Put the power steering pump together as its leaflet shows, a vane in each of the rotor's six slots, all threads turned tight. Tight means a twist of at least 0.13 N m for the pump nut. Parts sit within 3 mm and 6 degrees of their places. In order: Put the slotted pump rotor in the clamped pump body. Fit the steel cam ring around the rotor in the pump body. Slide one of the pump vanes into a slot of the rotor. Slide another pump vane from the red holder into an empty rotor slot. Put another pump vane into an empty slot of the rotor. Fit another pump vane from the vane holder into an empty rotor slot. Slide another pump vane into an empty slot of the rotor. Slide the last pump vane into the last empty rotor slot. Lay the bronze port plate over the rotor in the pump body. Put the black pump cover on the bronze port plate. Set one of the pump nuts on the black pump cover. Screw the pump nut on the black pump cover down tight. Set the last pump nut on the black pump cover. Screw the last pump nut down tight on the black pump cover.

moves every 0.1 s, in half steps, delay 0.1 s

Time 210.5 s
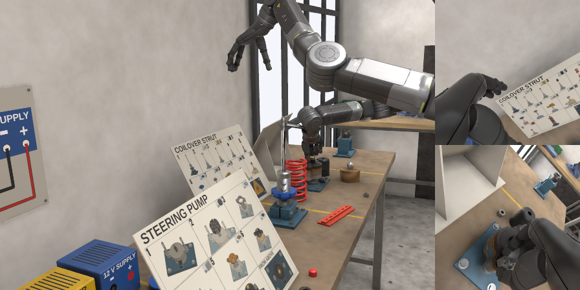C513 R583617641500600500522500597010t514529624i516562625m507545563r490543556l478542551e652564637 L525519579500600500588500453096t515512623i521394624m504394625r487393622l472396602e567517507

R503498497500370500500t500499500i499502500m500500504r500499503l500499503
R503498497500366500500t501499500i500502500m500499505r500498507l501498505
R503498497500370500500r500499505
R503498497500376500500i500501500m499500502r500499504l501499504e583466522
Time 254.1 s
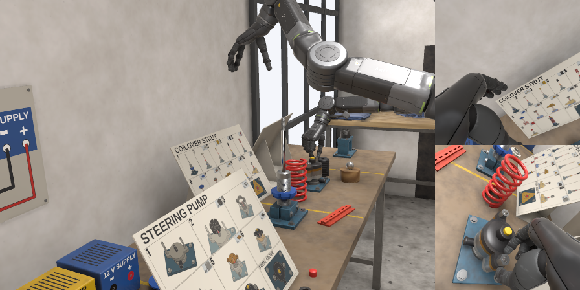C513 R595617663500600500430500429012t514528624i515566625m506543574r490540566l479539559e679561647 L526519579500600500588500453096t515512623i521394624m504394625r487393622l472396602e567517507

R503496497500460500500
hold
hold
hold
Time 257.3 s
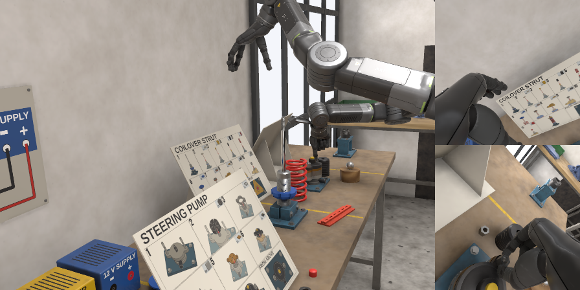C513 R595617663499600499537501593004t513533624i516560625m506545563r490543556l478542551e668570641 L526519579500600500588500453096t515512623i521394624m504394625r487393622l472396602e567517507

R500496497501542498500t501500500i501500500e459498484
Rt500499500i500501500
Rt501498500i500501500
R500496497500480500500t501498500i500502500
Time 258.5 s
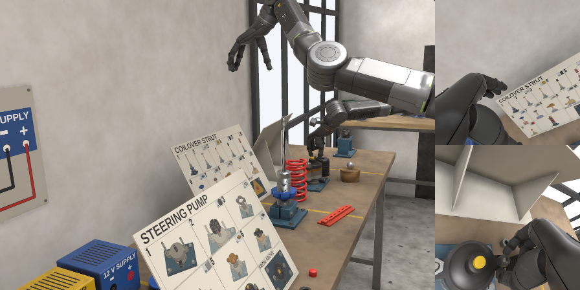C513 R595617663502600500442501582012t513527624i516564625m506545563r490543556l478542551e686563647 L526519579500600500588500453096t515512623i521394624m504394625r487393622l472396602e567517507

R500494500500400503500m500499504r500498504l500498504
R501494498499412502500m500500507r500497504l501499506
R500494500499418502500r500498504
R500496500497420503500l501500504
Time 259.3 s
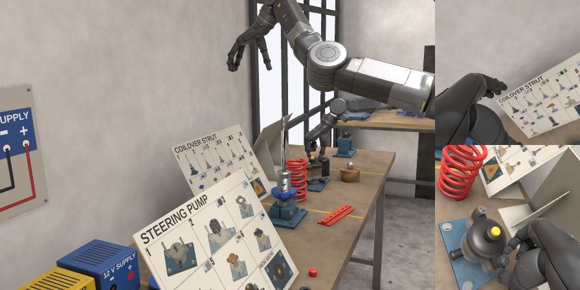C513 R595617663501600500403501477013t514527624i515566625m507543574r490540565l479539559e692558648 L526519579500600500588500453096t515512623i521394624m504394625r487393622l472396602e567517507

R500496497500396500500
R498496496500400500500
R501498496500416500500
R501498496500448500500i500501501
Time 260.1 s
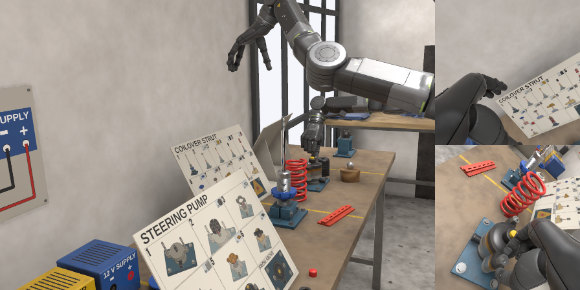C513 R595617663499600500449500414012t514527624i516564625m507543574r490540566l479539559e668561645 L526519579500600500588500453096t515512623i521394624m504394625r487393622l472396602e567517507

R501498496500492500500t501505500i500496500
R504500495500484500500i500495500
R503500497500484500500t500505500i500495500
R503496497501494498500t500504500i500499500
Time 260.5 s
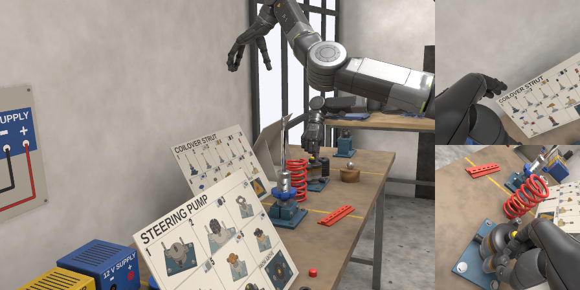C513 R595617663499600500455499411006t515531624i515561626m507543574r490540566l479539559e666561644 L526519579500600500588500453096t515512623i521394624m504394625r487393622l472396602e567517507

Rt500503499i501496499
R503498497503504500500t501509497i502490496m500500498r500501498l500500499
R501498498502524501500t502514495i503483494m500500497r500500497l500500497
R501498498500556500500t502516495i503483494m500500497e567500516
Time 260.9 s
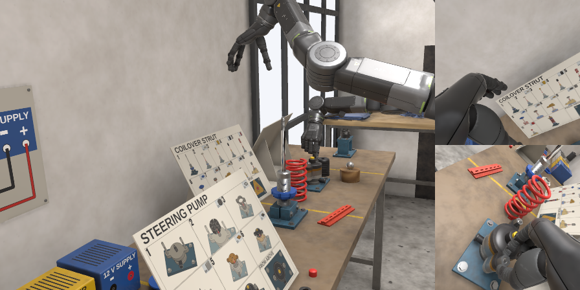C513 R595617662500600500454500411004t515532624i516560625m507543573r490540565l479539559e666561644 L526519579500600500588500453096t515512623i521394624m504394625r487393622l472396602e567517507

R503496500500584500500m500500497r500500497
R504496498500602500500m500500497r500500497l501501498
R504496498502608501500m500500497l501501498
R501496498500600503500m500500497r500500497l501501498
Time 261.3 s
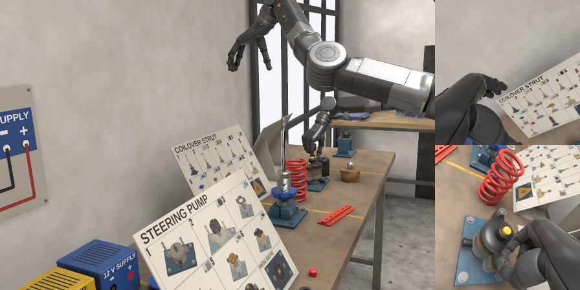C513 R595617663501600501410501456003t514534624i517560626m507543569r490540561l479540555e686560648 L526519579500600500588500453096t515512623i521394624m504394625r487393622l472396602e567517507

R501496498500588503500m500500497l500500498
R501496498500582503500
R503498497500580500500t504514495m500500497r500501498l500500498
R503498497500580500500
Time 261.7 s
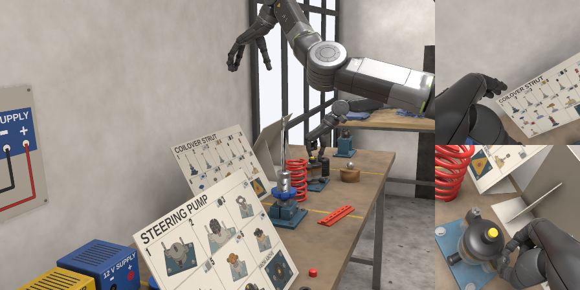C513 R595617663500600500400500505003t514534624i517560626m507543566r490540559l479540553e694557648 L526519579500600500588500453096t515512623i521394624m504394625r487393622l472396602e567517507

R503498497500580500500
R503496497502586501500m500501499r499501499l500501499
R503496497501596498500
R501496498501606498500
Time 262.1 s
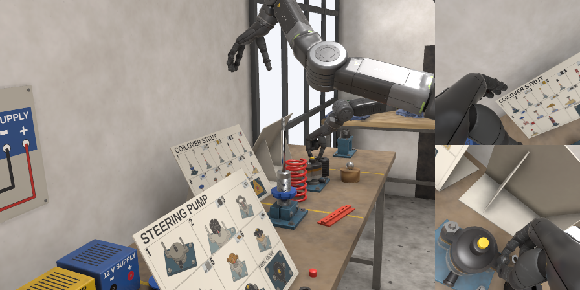C513 R595617663500600499422501562003t515534624i517560626m507544563r490542557l478541552e693558648 L526519579500600500588500453096t515512623i521394624m504394625r487393622l472396602e567517507

R501496498501618498500m500501499r500501499l500501499
R501496498503626500500e402536484
R500496497503634500500
R500496497501634498500
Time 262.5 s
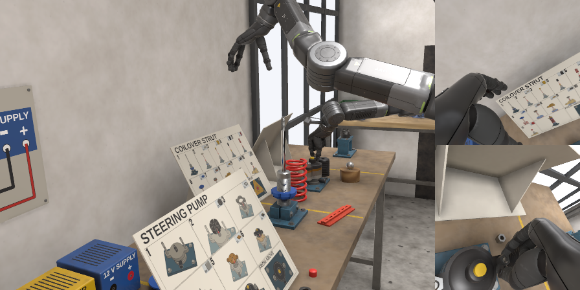C513 R595617663500600499480501598004t516533624i517559626m507545562r490542556l478542551e682564646 L526519579500600500588500453096t515512623i521394624m504394625r487393622l472396602e567517507

R501496496501624498500e388526463
R501496496501606498500t503513496i501487495r500501500
R501496496501570498500t502505499i500495498r500501500
Rt501500500i500501500r500499500
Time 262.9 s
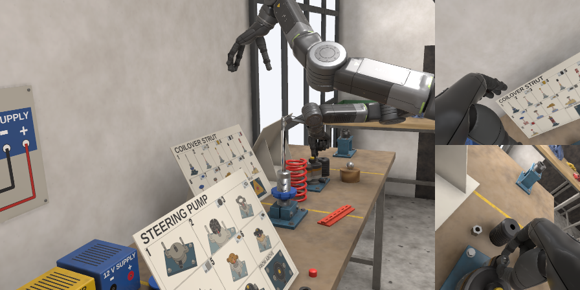C513 R595617663500600500554500584005t515533624i517559625m507545562r490543556l478542551e662569640 L525519579500600500588500453096t515512623i521394624m504394625r487393622l472396602e567517507

Rt500499500r500499500
R503496497500496500500t500498500i500501500
R501496498500464500500t500497500i500502500
R501498498500426500500t500495500i500503500
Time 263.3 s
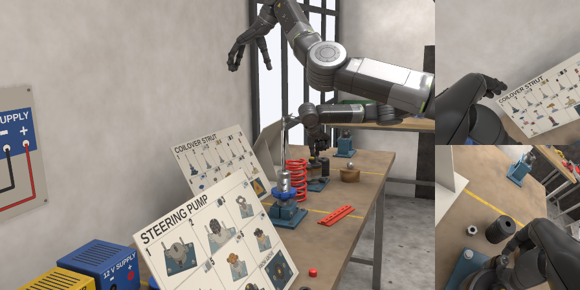C513 R595617663500600500558500582007t515531624i517561626m507545562r490542556l478542551e659570638 L526519579500600500588500453096t515512623i521394624m504394625r487393622l472396602e567517507

R501498498500392500500t500495500i500503500e592478537
R503500497500376500500t500495500
R502500494500376500500t499495501
R502500494500388500500t499496501
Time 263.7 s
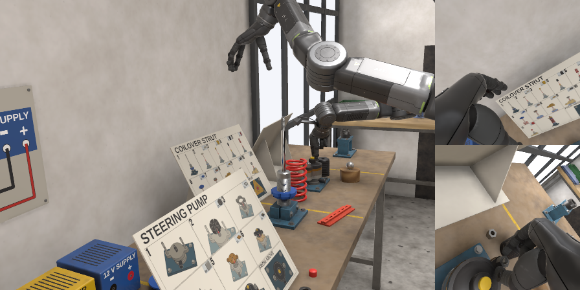C513 R595617663500600500492500600012t516528623i517565626m507545562r490542556l478542551e674566644 L526519579500600500588500453096t515512623i521394624m504394625r487393622l472396602e567517507

R501498496500426500500m500500501l500500501
Rt499502500i499501500m500499505r500499502l500499501
R498496496500492503500m500499506r500499506l501497503
Ri499501500m500500506r500499505l501498506
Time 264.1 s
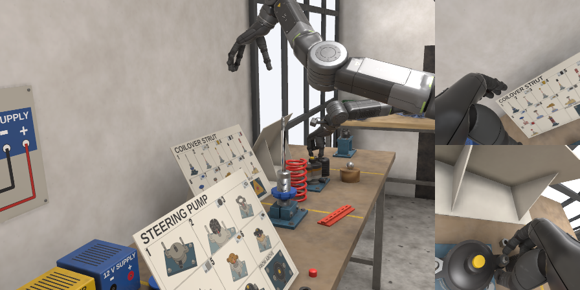C513 R595617663501600500451500587014t515525624i516565626m507544565r490541557l478542552e686562647 L526519579500600500588500453096t515512623i521394624m504394625r487393622l472396602e567517507

Rm500500503l501499504
R501496498500498500500t500504500i500494500m499499506r500499506l500499506
R501496498500496500500t500504500i500494500
R500496497t500504500i500494500r500500504
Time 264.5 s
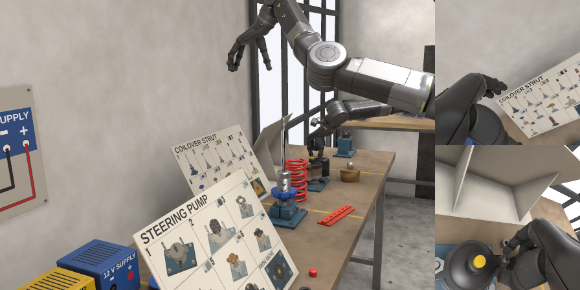C513 R595617663500600500450500587010t515529624i516563626m506543572r490540564l478539558e687562647 L526519579500600500588500453096t515512623i521394624m504394625r487393622l472396602e567517507

R500496497500500500500t500504500i500498499
R501498496500504500500t500504500
Rt500499500i500497499
R501498496500524500500t501505498i501491498m500500499r500500499l501500499e480500499
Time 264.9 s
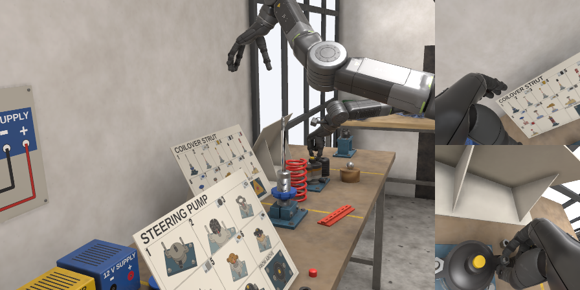C513 R595617663500600500451500587005t515532625i516562626m506543574r490540566l478539560e687562647 L526519579500600500588500453096t515512623i521394624m504394625r487393622l472396602e567517507

R500496497500566500500t501511496i502485495m500500497r500500497l501500497
R500496497500604500500t501516495i503480493
R500496497500624500500t502516495i503482493m500500497r500500497l501500497
R501496496501608498500t502509498i502490497m500500499r500500499l501500500
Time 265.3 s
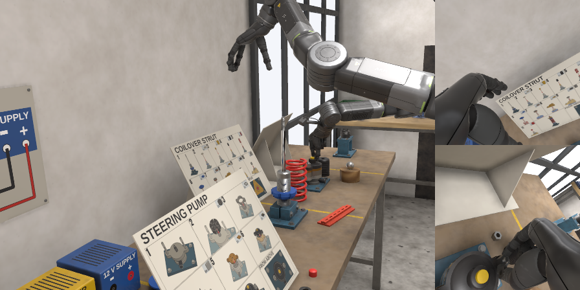C513 R595617663500600499495501600004t514533624i516559625m506543572r490540564l479539557e678565645 L526519579500600500588500453096t515512623i521394624m504394625r487393622l472396602e567517507

R502496494501566498500t502501500i500501500m500500501r500500501l500500501e438510480
Rt502499500i500502500m500500502r500500502
Rt502498500i499502500
R501496498500478500500t502497500i499502500l500500501
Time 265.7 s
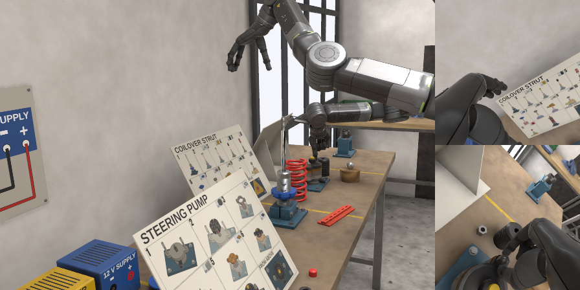C513 R595617663500600500534500594005t513532624i516562626m506544572r490540564l479539558e666568641 L526519579500600500588500453096t515512623i521394624m504394625r487393622l472396602e567517507

R500498497500432500500t501496500i499502500
R500498497500392500500t501495500i499502499
R503498497500372500500
R503498497500370500500t500496501i500501500e606460522
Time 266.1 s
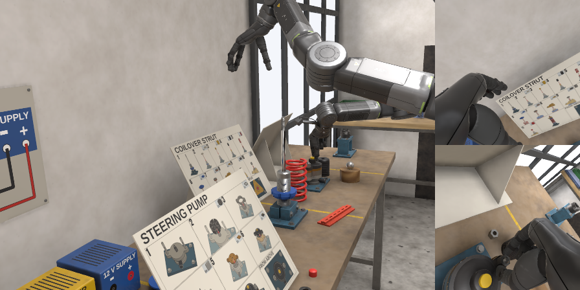C513 R595617663500600499487501599009t515529623i515564625m506544573r490540565l479539559e675566644 L526519579500600500588500453096t515512623i521394624m504394625r487393622l472396602e567517507

R503498497500374500500
R500496497500382503500t500502500e568454512
R501494498500396503500
R501494498500408503500i500501500
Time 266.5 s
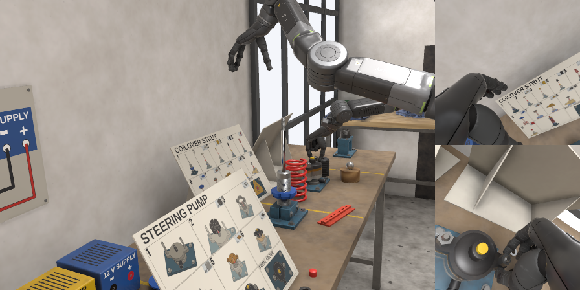C513 R595618662502600500414501552011t515528624i515564625m506544573r490540565l479539559e694557648 L526519579500600500588500453096t515512623i521394624m504394625r487393622l472396602e567517507

R500494500499416502500t500501500i500502500m500500501r500500501
R500496500499418502500
R500494500500420503500
R498494499500420503500t500499500
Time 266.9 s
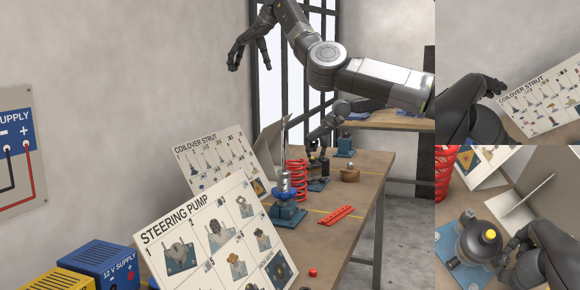C513 R595617662501600500400501506011t515529624i515566625m506544574r490540566l479539559e694555649 L526519579500600500588500453096t515512623i521394624m504394625r487393622l472396602e567517507

R500496497499438502500l500500501
R501496496499466502500
hold
hold
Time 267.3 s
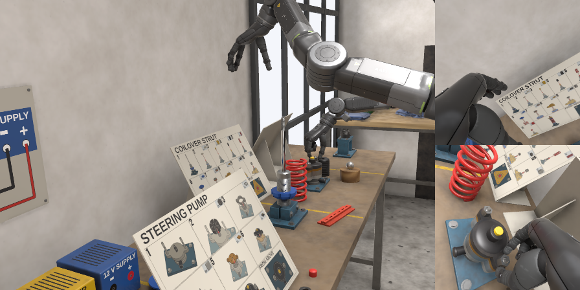C513 R595617662500600500404500472012t515528624i515566625m506544574r490540566l479539560e690558648 L525519579500600500588500453096t515512623i521394624m504394625r487393622l472396602e567517507

hold
hold
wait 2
R501498498
R501498498
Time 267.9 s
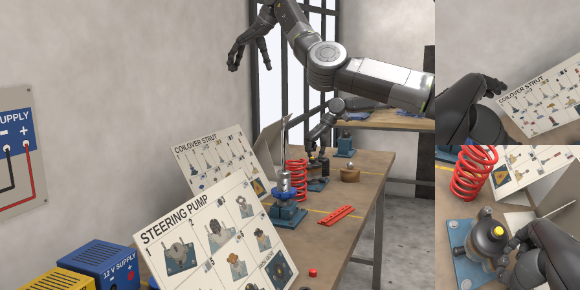C513 R595617663500600500404500472012t515528624i515566625m506544574r490540566l479539560e690558648 L526519579500600500588500453096t515512623i521394624m504394625r487393622l472396602e567517507

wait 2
R500498497500480500500
R498500499500462500500t500501501i500497500
R498500499500464500500t500504501i500495500
Ri500495500
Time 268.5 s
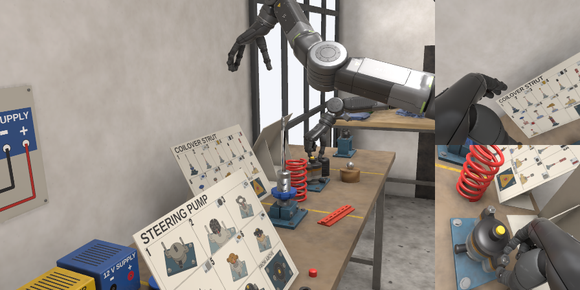C513 R595617663500600500408500461012t515528624i515566625m506544574r490540566l479539560e688559648 L526519579500600500588500453096t515512623i521394624m504394625r487393622l472396602e567517507

Rt500506500i500494500
R504498498500504500500t500505499i500495499
Rt501514495i502487495m500500498r500500498l500501498
R503500497501510498500t503522491i504478490m500500497r500500497l501500497
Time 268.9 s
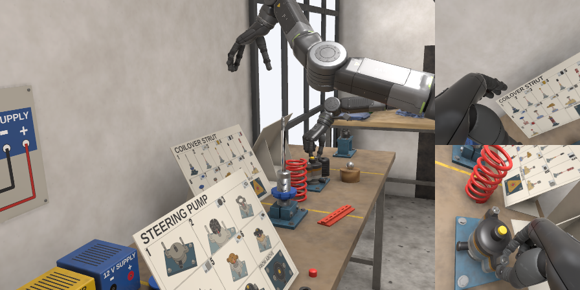C513 R595617663500600500411500455005t515532625i515561626m506544574r490540566l479539560e686559648 L526519579500600500588500453096t515512623i521394624m504394625r487393622l472396602e567517507

R500498497501534498500m500500497l501501497
R501498498501562498500t503525490i504476489m500500497r500500497l501501497
R501498498500574500500t504528488i505474488m500500497r500500497e544478503
R503496497502566501500i504474487m500500497l500500498
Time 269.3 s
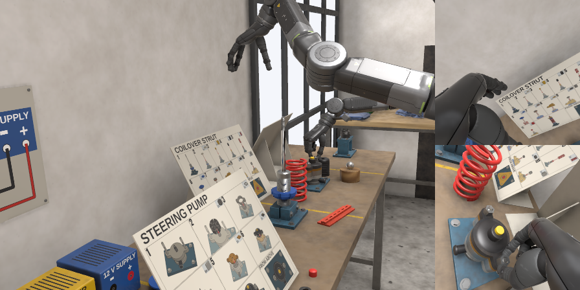C513 R595618663501600500403501474003t514533624i517559625m506544571r490540563l479540556e690558648 L526519579500600500588500453096t515512623i521394624m504394625r487393622l472396602e567517507

R501496496502554501500t507528488i502473487m500500497r500500497l500500498
R501496498500548500500t510527488i503474487m500500497l500500498
R500496500500546500500
R502496501500548500500t511526489i504476489m500500497r499501498l500501498
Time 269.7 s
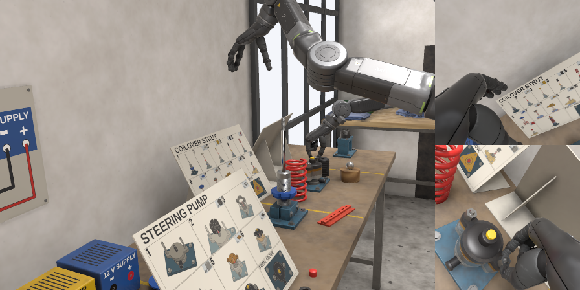C513 R595618662500600500401500513002t510534623i517559625m506544567r491540559l479540554e695555649 L526519579500600500588500453096t515512623i521394624m504394625r487393622l472396602e567517507

R503496500500548500500
R501496498500548500500t511525490i504477490m500501498
R501496498501548498500m500501498r500501499l500501499
R503496500501548498500i504478491
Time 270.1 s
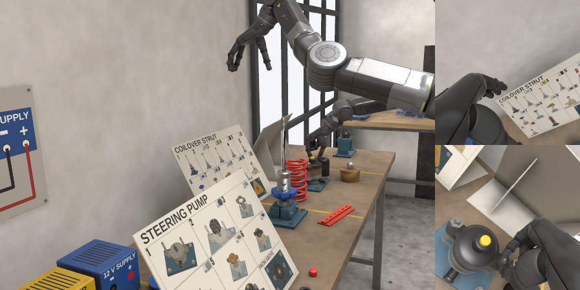C513 R595618663500600500411500546003t511534623i516559625m506545564r490541557l478541552e694556648 L526519579500600500588500453096t515512623i521394624m504394625r487393622l472396602e567517507

R503496500502542501500t512524490i504479491r500501499
R503496500502528501500r500501499
Rt508516495i500486494
Rt502504499i499497499r500500501
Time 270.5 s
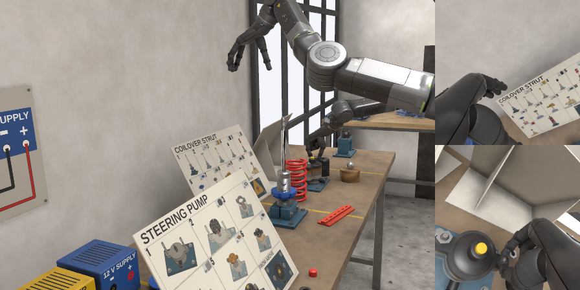C513 R595618663500600500424500564003t511534623i518559625m506545562r490542556l478542551e693558648 L526519579500600500588500453096t515512623i521394624m504394625r487393622l472396602e567517507

Rt501499500i500501500r500499501
Rt501499500i500501500
Rt501498500i500501500
Rt501498500i500501500
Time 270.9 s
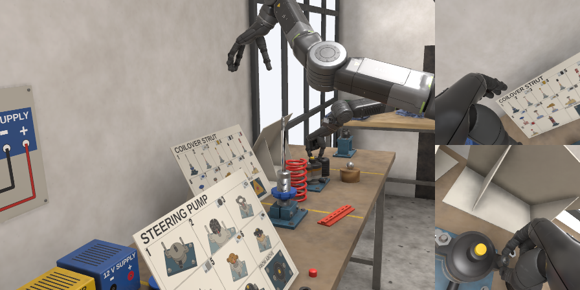C513 R595618663500600501425500566006t510532624i517562625m506545562r490541557l478542551e693558648 L526519579500600500588500453096t515512623i521394624m504394625r487393622l472396602e567517507

Rt500496500i500503500
Rt500497500
hold
Rt502498500i499500500m500499505r500500502l500498504
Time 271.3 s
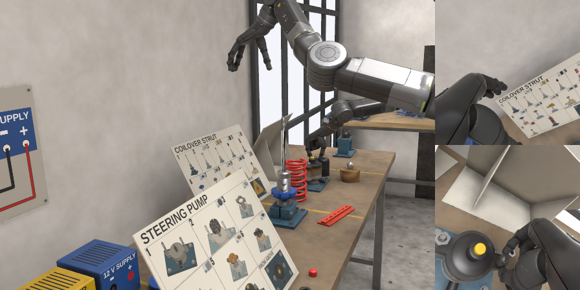C513 R595617663500600500425500566011t510529624i517565625m506545562r490541557l478542551e692558648 L526519579500600500588500453096t515512623i521394624m504394625r487393622l472396602e567517507

Rt503499501i498500500m500498507r500499506l500499503
Rt504499501i499501500m500498508l501498506
R498496496i499501500m500498504r500500503
Rm500499503r500500502l501499504
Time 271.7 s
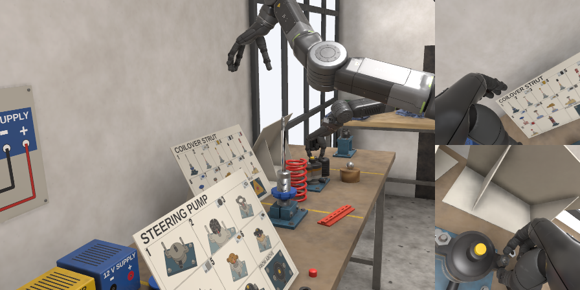C513 R595617663500600500425500566012t513527624i516566625m506543569r490540562l478540555e692558648 L526519579500600500588500453096t515512623i521394624m504394625r487393622l472396602e567517507

Rm500500502r500500502l500500502
Rl500500502
Rm500501502r500500502
hold
R503490497
